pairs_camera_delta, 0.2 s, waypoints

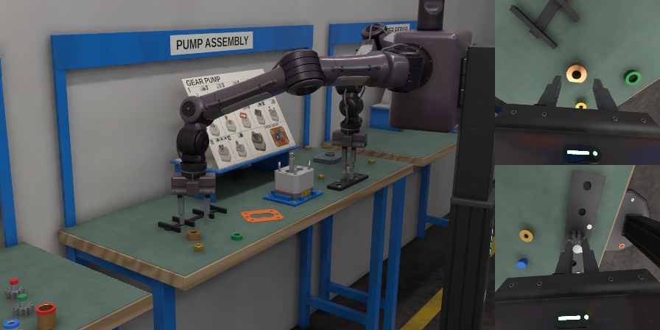R 346 4 2069, -1 97 25, 92 10 -37, 15. L -139 141 1570, -1 97 25, 100 0 3, 52. Base. Camera 1444, 1 -97 -26

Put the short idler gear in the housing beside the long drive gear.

R: position x=-7 y=-29 z=-13 rotation rx=+0.0 ry=-1.0 rz=-0.2 grip=-8 | L: position x=+0 y=+0 z=+0 | base forward=+0 left=+0 turn_left=+0.0
